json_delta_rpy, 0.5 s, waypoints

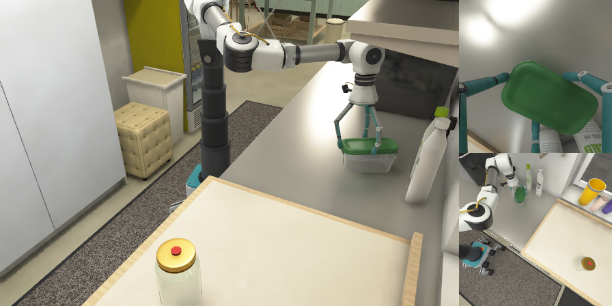R 646 -449 82, 10 -10 -99, 98 21 7, 106, tips 0 -57 199, 52 30 199, -53 31 200. Base. Camera 518 -1527 698, -23 81 -54, 96 27 -1

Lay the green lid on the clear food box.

{"arm": {"position": {"x": 7.1, "y": -3.6, "z": -9.4}, "rotation": {"roll": 0.3, "pitch": 0.4, "yaw": 0.0}, "grip": 0.52, "thumb": {"thumb_x": 0.0, "thumb_y": 18.8, "thumb_z": -1.0}, "index": {"index_x": -32.9, "index_y": -14.2, "index_z": -3.9}, "middle": {"middle_x": 31.8, "middle_y": -14.7, "middle_z": -3.0}}, "base": {"forward": -0.1, "left": 0.0, "turn_left": 0.0}}
